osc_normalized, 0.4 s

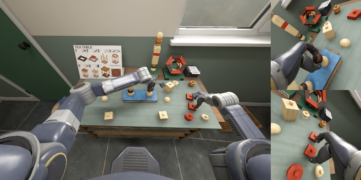R 447 -409 83, 0 0 -100, 96 -29 0, 67, tips 15 6 124, 24 87 125, 7 88 125, -10 41 66, -21 39 60. L 543 -100 118, 0 0 -100, -87 50 0, 38, tips 15 -19 124, 24 -72 125, 5 -72 125, -10 -43 56, -22 -41 51. Base. Camera 109 0 636, 62 2 -78, 3 -100 0

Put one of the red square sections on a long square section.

[-0.012, -0.054, -0.073, 0.005, 0.002, -0.016, -0.39, 0.000, 0.000, 0.000, 0.000, 0.000, 0.000, 0.000, 0.000, 0.000, 0.000, 0.000, 0.000, 0.000, 0.000, 0.000, 0.000, 0.000, 0.000, 0.000, 0.000, 0.000, 0.52, 0.000, 0.000, 0.000, 0.000, 0.000, 0.000, 0.000, 0.000, 0.000, 0.000, 0.000, 0.000, 0.000, 0.000, 0.000, 0.000, 0.000, 0.000]
